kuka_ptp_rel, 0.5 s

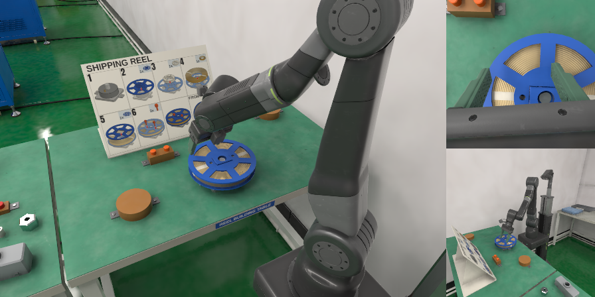R joints -27 17 110 -16 31 33, 486 110 908, 41 5 -91, 11 -99 0, 78. Torso joints 347. Base. Camera -178 408 1464, 69 -37 -62, -46 -89 2

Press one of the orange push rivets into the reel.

PTP_REL {A1 -2.50, A2 12.45, A3 -17.79, A4 9.43, A5 3.96, A6 -18.07}
GRIP(30.8)
